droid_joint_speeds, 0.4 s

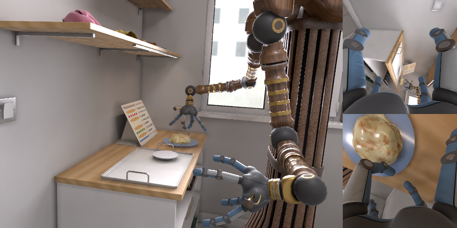R joints 95 60 -104 95 62 -79 113, 497 -597 88, 2 7 -100, -30 -95 -7, 39, tips 0 -29 163, 144 0 160, 0 30 163, -144 0 159. L joints 25 -14 64 96 88 -106 131, 239 559 143, 92 -31 -25, 39 62 68, 195, tips 0 110 179, 110 0 179, 0 -110 179, -110 0 179. Torso joints 518. Base. Camera 213 1417 512, 20 -97 -16, -98 -21 5

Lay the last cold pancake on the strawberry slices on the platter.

[0.01, 0.07, 0.03, 0.10, 0.06, -0.06, 0.05, 0.80, 0.000, 0.000, 0.000, 0.000, 0.000, 0.000, 0.000, 0.000, 0.000, 0.000, 0.000, 0.000, 0.00, 0.00, 0.00, -0.01, 0.00, 0.00, 0.00, 0.00, 0.000, 0.000, 0.000, 0.000, 0.000, 0.000, 0.000, 0.000, 0.000, 0.000, 0.000, 0.000, 0.002, 0.000, 0.000, 0.000]
